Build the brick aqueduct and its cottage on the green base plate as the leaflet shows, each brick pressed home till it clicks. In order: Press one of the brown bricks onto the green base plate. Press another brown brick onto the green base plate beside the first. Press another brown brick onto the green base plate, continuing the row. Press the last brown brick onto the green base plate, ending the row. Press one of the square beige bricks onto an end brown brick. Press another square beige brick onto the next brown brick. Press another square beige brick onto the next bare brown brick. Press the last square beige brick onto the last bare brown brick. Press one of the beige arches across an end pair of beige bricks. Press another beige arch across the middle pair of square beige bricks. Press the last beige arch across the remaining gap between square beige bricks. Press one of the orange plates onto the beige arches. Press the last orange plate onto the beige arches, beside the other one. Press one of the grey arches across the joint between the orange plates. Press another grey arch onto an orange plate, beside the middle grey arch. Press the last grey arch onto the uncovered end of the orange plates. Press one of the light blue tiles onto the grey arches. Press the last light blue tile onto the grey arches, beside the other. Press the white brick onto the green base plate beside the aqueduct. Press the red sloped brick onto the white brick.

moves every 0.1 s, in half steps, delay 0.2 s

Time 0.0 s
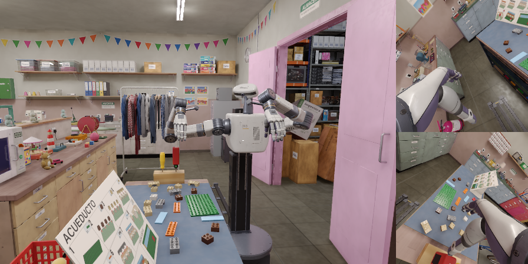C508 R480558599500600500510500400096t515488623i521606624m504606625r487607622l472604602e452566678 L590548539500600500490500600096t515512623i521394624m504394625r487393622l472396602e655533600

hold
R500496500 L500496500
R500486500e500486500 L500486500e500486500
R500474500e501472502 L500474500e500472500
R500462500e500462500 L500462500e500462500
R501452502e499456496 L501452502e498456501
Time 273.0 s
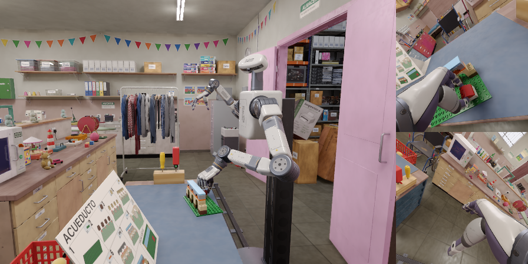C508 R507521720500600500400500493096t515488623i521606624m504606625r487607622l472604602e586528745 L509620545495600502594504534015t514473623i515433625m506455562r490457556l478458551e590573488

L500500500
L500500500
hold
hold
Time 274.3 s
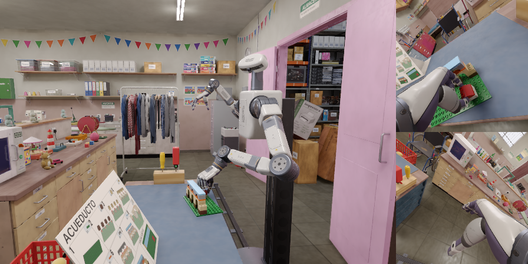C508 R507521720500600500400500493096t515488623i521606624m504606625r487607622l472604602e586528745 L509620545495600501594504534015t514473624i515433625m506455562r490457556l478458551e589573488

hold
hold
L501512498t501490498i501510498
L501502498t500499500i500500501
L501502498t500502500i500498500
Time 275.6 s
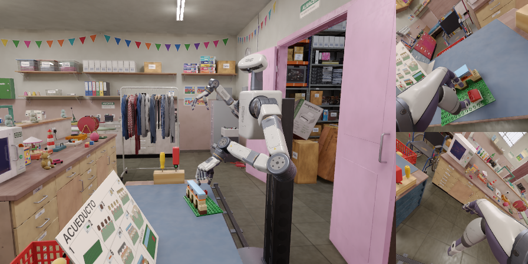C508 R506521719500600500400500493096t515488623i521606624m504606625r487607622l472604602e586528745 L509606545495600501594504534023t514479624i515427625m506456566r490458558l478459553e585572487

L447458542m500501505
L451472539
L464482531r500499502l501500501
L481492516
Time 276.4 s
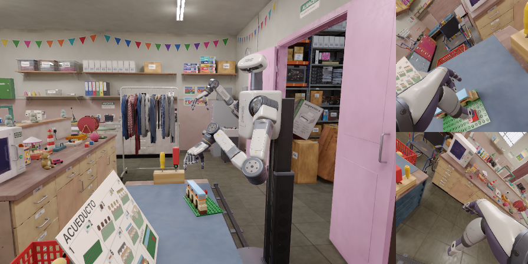C508 R506521719500600500400500493096t515488623i521606624m504606625r487607622l472604602e586528745 L496591556496600501594503534055t515501624i515406625m506457574r490460565l479460558e563580500

hold
hold
hold
hold
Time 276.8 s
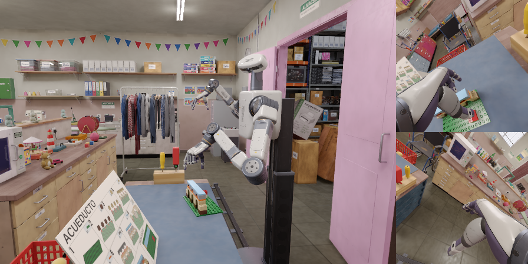C508 R506521719500600500400500493096t515488623i521606624m504606625r487607622l472604602e586528745 L496591556496600501594504534055t515501624i515406625m506457574r490460566l478461559e563580500

hold
hold
hold
hold
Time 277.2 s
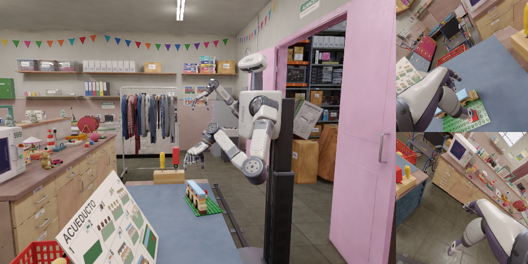C508 R506521719500600500400500493096t515488623i521606624m504606625r487607622l472604602e586528745 L496591556496600501594504534055t515501624i515406625m506457574r490460566l478461559e563580500

hold
hold
hold
hold
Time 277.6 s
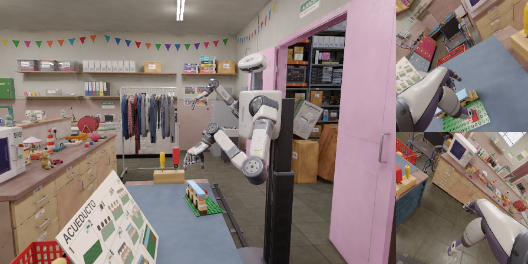C508 R506521719500600500400500493096t515488623i521606624m504606625r487607622l472604602e586528745 L496591556496600501594504534055t515501624i515406625m506457574r490460566l478461559e563580500

done
